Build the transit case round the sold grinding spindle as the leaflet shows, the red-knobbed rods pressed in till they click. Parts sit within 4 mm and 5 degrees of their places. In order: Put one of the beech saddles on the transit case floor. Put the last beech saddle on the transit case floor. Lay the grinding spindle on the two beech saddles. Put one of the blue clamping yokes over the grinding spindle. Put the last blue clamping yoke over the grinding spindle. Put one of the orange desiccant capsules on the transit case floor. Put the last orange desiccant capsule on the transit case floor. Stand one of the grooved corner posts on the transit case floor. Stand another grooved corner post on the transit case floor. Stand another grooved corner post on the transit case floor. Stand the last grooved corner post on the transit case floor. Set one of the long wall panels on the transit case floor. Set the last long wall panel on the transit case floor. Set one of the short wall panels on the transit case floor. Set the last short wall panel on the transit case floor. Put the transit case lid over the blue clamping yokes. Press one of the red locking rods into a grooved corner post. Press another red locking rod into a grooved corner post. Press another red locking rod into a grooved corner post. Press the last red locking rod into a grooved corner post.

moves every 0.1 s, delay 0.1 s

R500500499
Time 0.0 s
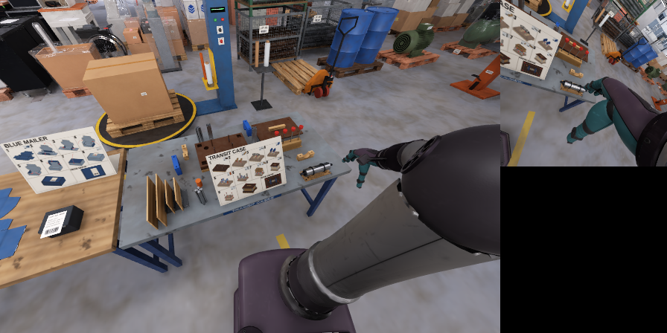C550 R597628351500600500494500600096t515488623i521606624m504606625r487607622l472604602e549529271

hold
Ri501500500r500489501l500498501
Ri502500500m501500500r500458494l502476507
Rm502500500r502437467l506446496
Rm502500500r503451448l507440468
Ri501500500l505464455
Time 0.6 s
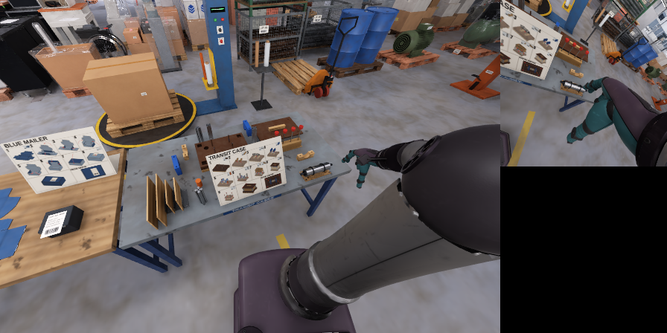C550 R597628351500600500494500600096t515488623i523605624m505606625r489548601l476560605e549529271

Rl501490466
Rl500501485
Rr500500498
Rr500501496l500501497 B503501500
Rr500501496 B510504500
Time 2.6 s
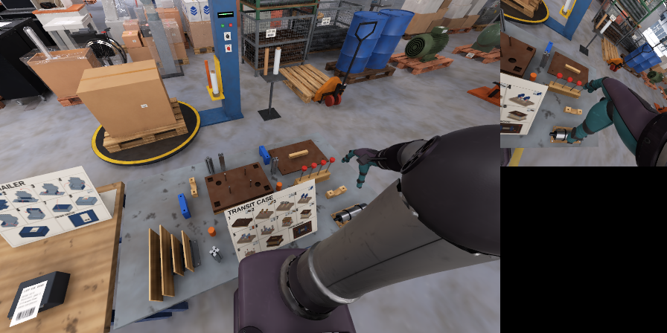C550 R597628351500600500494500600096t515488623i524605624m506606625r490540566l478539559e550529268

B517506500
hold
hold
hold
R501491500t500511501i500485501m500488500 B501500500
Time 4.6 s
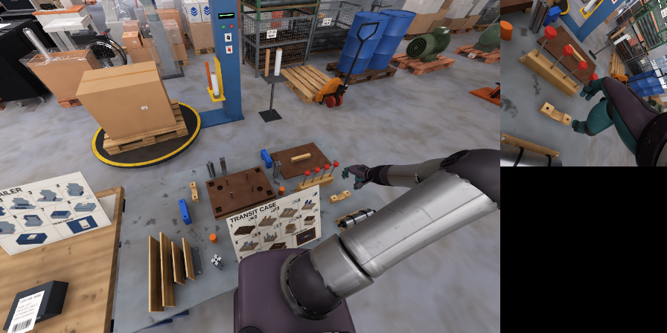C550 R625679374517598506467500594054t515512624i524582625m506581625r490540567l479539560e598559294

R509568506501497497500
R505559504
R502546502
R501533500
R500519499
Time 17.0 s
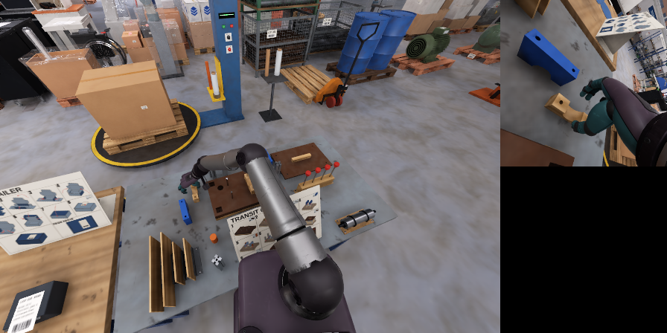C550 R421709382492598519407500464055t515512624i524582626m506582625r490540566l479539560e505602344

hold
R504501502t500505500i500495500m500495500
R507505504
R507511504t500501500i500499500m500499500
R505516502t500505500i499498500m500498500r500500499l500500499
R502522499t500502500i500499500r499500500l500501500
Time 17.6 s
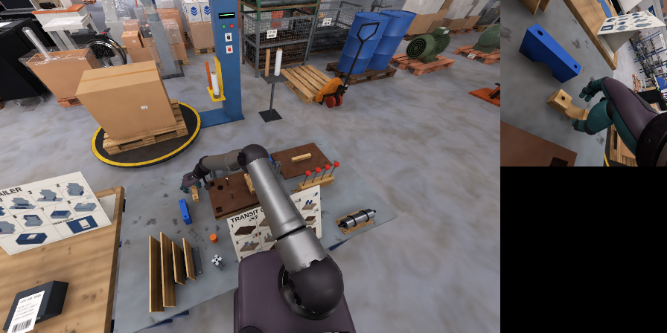C550 R422711383492598519407500464048t515515624i524578626m506578625r490540566l479539560e506604344

R501524499t500506500i500496500m500497500r500500499l500500499
R501522498t500499500i500499500m500500501r500500501l501500500
R501516500t500499500
R501509499m500501500l500500501
hold
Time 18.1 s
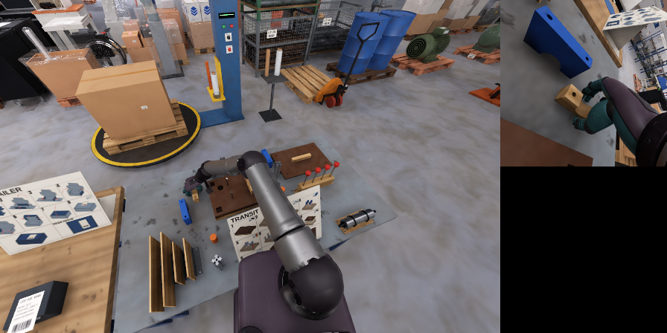C550 R422720383493598519407500464043t515518624i524576626m506577626r490540567l479539559e505613345

hold
Rr500500499
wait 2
Rt500505500i500494500m500495500
hold
Rt500505500i500494500m500495500
Rt500504500i500494500m500495500
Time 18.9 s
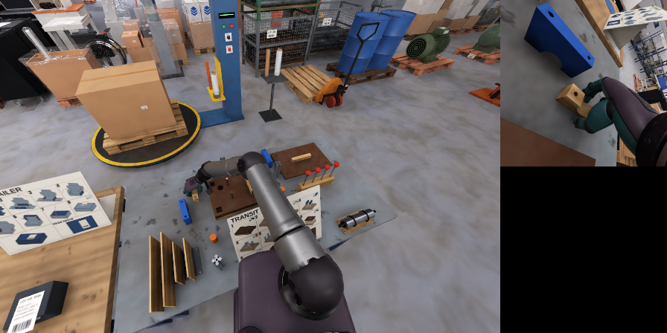C550 R422720383492598519407500464036t515521624i524571626m506573625r490540566l478539560e505613345

Rt500504500i500494500m500495500
Rt500504500i500494500m500495500
Rt499500500i500499500m500495500
Rt500502500i500497499m500499500
Rt501509498i499494498m500498499r500500499l501500499
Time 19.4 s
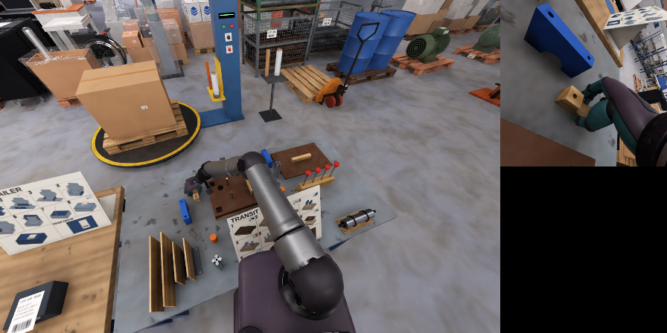C550 R422720383492598519407500464028t515523625i524566626m506566626r490540566l478539560e505613345

Rt501517496i499491498m500495498r500500497l501500497
Rt502521494i499490497m499492497
Ri499489497r500500497l501500497
R501494499i498488497m499491497r500500497l501500497
R501487499r500500497
R505475499r500500497l500500498
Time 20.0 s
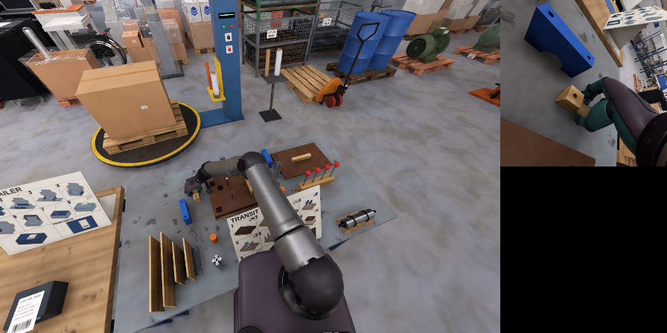C550 R422720383492598519407500464025t515526624i524565626m506566625r490540562l479539556e505613345

R512465498
R523456497r500501497l500501498
R536451497
R547451496e537445498
R555453495500499499500r499501499l500501499e543448496
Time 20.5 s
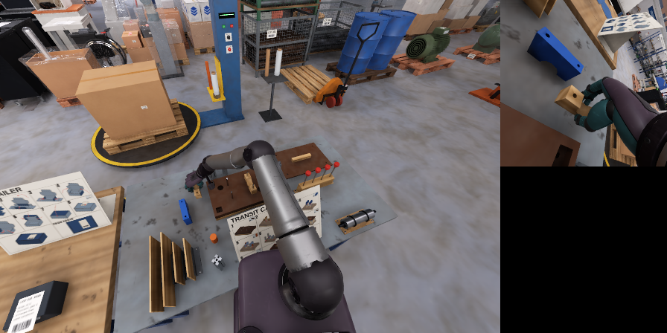C550 R428707382492598520407500464025t515525624i524565626m506566625r491540558l479540553e512599346

R560457494e546451493
R563460494e550457492
R566465494r500502499l500501499e551462489
R567469494e551467487
R564478494e547474487
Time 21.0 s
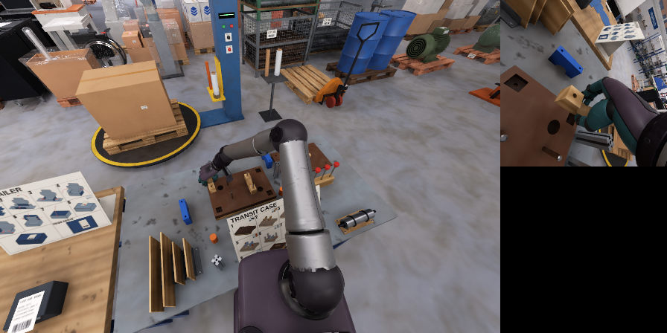C550 R452689381493598520407501464025t515525624i524565626m506566625r490542557l478541551e532578343

R558487495e541483489
R545499496e530494495
R528509497e518504501
R513512498e508508504
Re501507504
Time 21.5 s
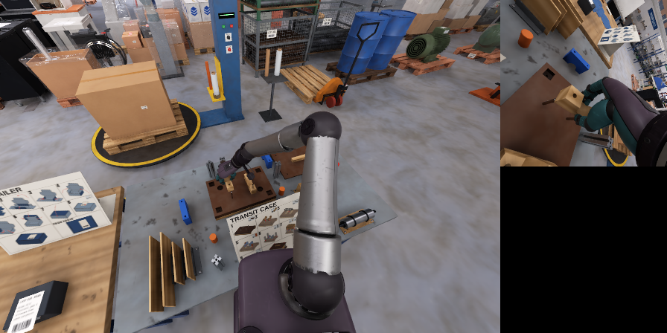C550 R473685380493598520407500464025t515525624i524565626m506566625r490543556l478542551e547572340

R502504499
hold
hold
hold
R500501498498501501500
R499503497497503501500
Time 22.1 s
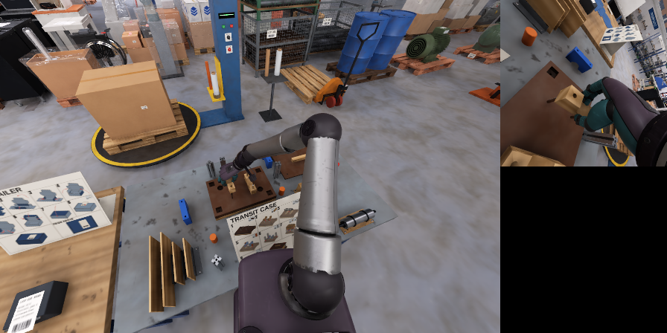C550 R474687379493598520407501464025t515525624i524565626m506566625r490543556l478542551e548573340

R499504497497503501500
R500504498
R500504498
R501505498
R501506499
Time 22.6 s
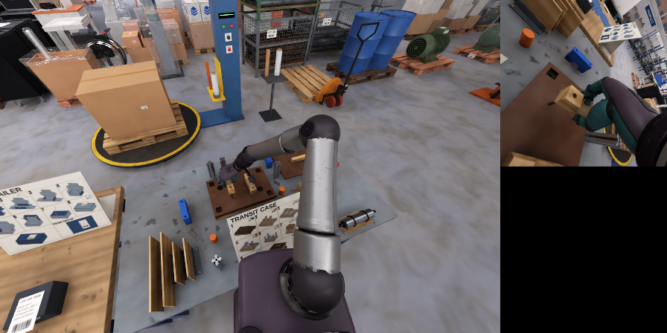C550 R474689379493598517406499466025t515525624i524565626m506566625r490543556l478542551e548575341

R501506499
hold
hold
hold
hold
R501508499
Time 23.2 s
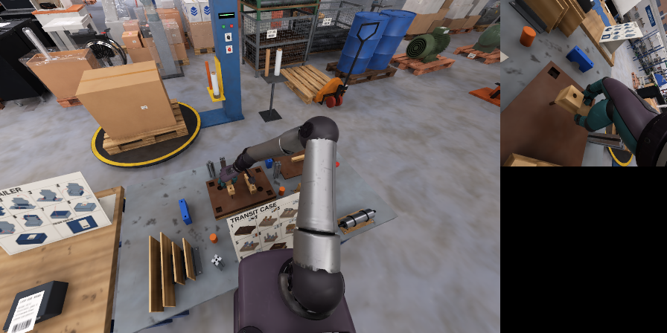C550 R474691379493598517406499466025t515525624i524565626m506566625r490543556l478542551e548577342

R501518499
R501530499
R501537499
R501535499
R501528499
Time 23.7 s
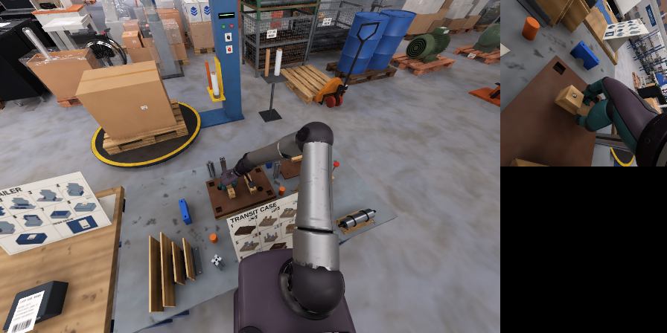C550 R474701378493598516406499466025t515526624i524565626m506566625r490543556l478542551e548583345

R501516499
hold
R501502499
hold
hold
R501500499t501515496i499491497m500494497
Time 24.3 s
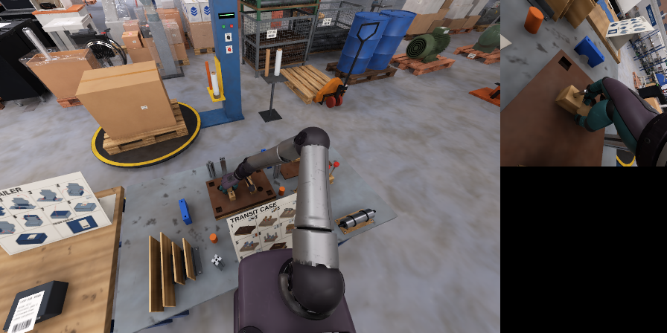C550 R474707379492598517406499466025t515525624i524565626m506566625r490543556l478542551e548589347

R501498499t500505499i500497499m500498499
R501491499t500499500i500501500m500501500
R501481499t500497500i500503500m500503500
R503465499t500495500i500505500m500505500e500472489
R506453498500501501500t500484500i500519499m500516500r500498503l500498504e503462484
R518444496499504500500t500480500i500524499m500522500r500498506l500499503
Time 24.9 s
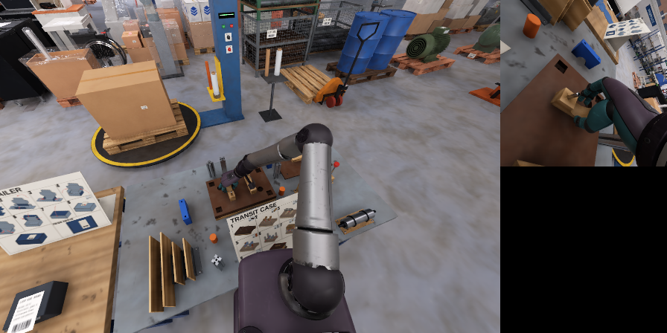C550 R474700378493598517406499466035t515520624i524570626m506571625r490543556l478542551e549585346

R531441492499508500500t500485500i500518499r500500505l501498505
R544443489498512500500i500507500r500500503l500500503
R553448487498514500500r500500502l500500503
R559454486498516500500r500500502l500500502
R563458485498516499500r500500502
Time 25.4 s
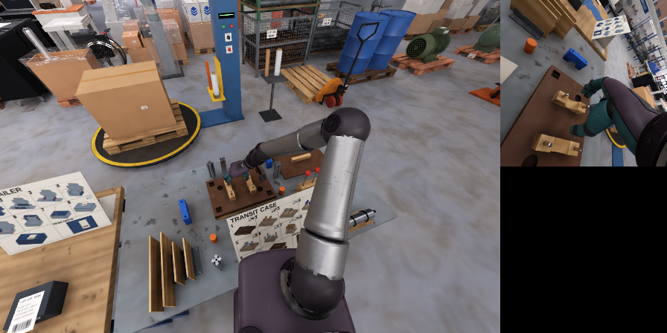C550 R489677375495599516402498480073t515502625i524591626m506591625r490541563l478540557e558564333

R565462485497517499500r500500502l501500501
R567465484497517499500l501500501e520464447
R567468484497518500500r500499501e515468447
R568470484498518500500r500499501l500499501
R569472484497519500500
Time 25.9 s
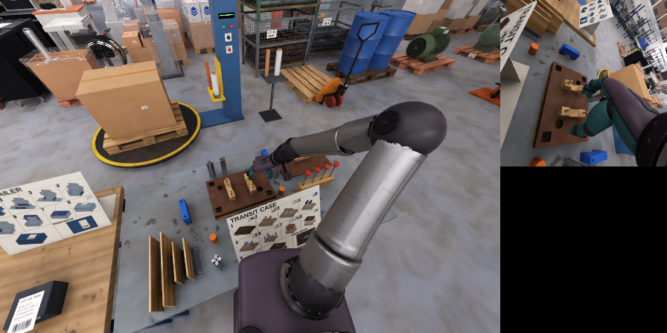C550 R519661369499599514400498507073t515502625i524591626m506591625r490540565l479539559e570546307

R570475484497519500500
R571478484497519500500
R571480484498519500500
R572482483498519500500
R572484482497519500500
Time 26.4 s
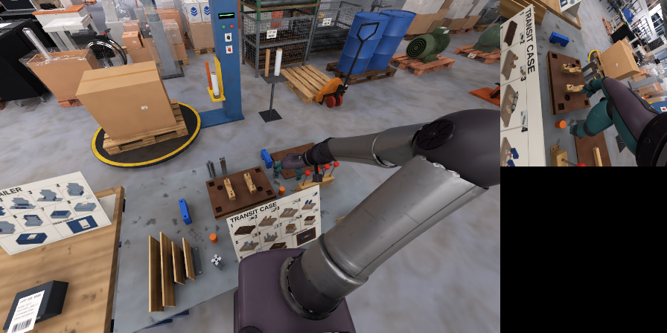C550 R549651363502599510406498534073t515502625i524591626m506591625r490540566l478539559e571538289

R573487483497519501500
R574490483497520501500
R574494483498520501500
R574497483498520501500
R574501483498519501500
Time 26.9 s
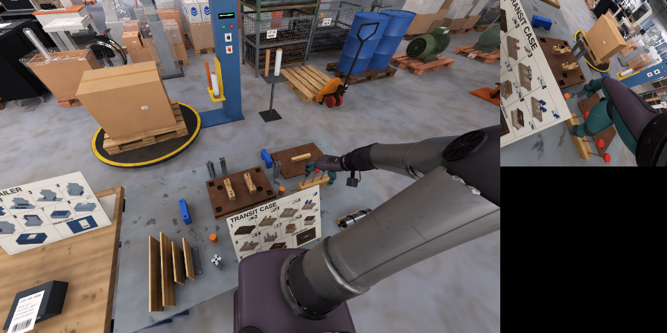C550 R576647357503600506418499557073t515502625i524591626m506591625r490540566l478539559e573537282

R574505483498519501500
R573511483498519501500
R572517483498519501500
R570524484498519501500
R567530484498518501500
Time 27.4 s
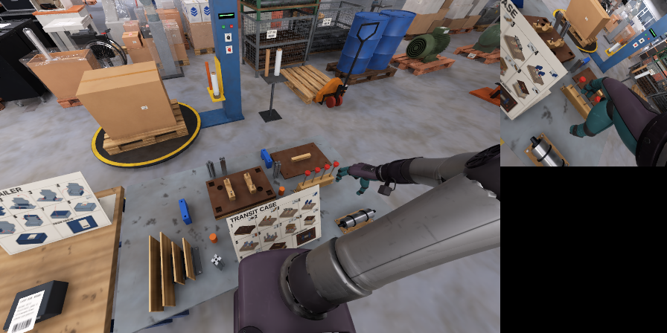C550 R607651351502600503437499577073t515502625i524591626m506591625r490540566l478539559e582541280

R563538485498517501500
R557546486499516500500
R550555488499514500500
R542561490499512500500
R533567492500509500500e540547507
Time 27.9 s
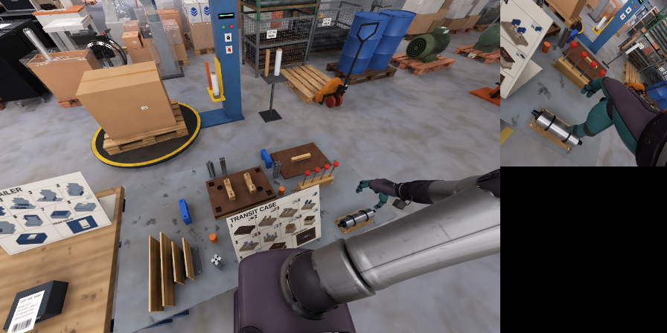C550 R631669345500600500456500590073t515502625i524591626m506591625r490540566l478539559e598554281

R524568494500507500500
R515564496
R508556497500503500500
R503545498
R501535498
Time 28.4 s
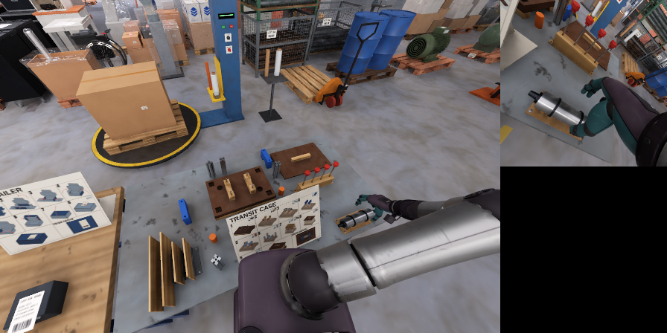C550 R640696343499600500464500593073t515502625i524591626m506591625r490540566l478539559e612573284

R500521499
hold
hold
hold
hold
hold
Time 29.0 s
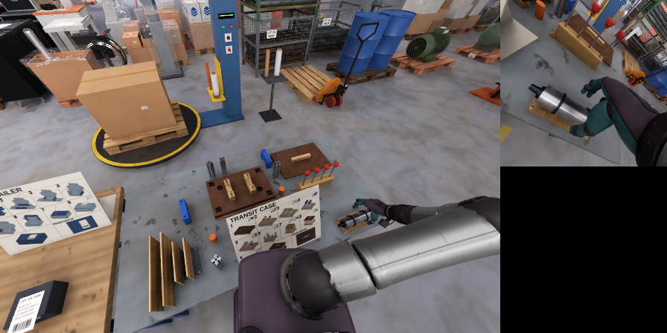C550 R640703343499600500464500593073t515502625i524591626m506591625r490540566l478539559e616580284

hold
R498500500
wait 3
R497508499500500499500t500504500i500496500m501495500
R496518499
R496526498t500504500i500496500m500495500
R498527499t500504500i500496500m500495500
R499523499t500504500i500496500m500495500
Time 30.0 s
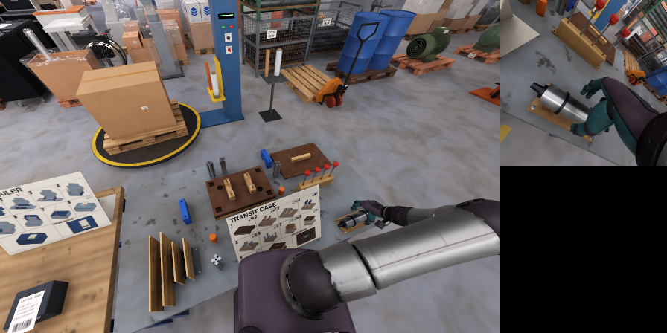C550 R639708343500600500464500593065t515506625i524587626m507586625r490540566l478539559e618584284

R499516499t500504500i500496500m500495500
R500509499t500504500i500496500m500495500
Rt500504500i500495500m500495500
Rt500504500i500495500m500495500
Rt500504500i500495500m499500500
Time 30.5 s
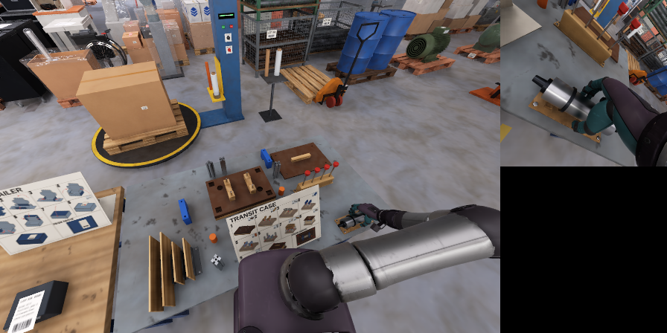C550 R639715343500600500464500593052t515512625i524580626m506578625r490540566l478539559e620590284

Rt500504500i500494500m500501500
R499499499t500504500i500499500
Rt500504500
Rt501516497i499490498m500492498r500500499l500500499
Rt503532491i498481496m499483495r500500497l501500497
Rt505544483i497473493m499477492
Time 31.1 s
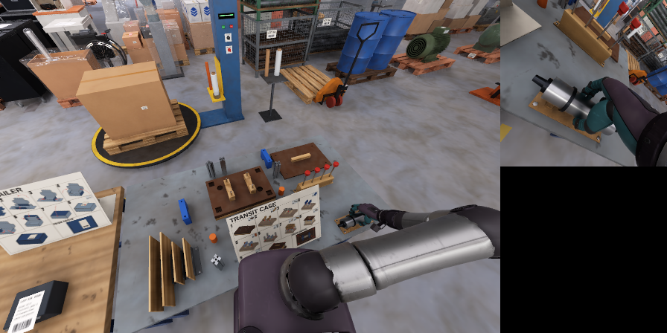C550 R639715343500600500464500593044t515518624i524577626m506577625r490540565l478539559e620589284

Rr500500497l501501497
R499497500t505544482i498473492m499477492r500500497
R499490500l500500498
R499480500r500500497l500500498
R499463500
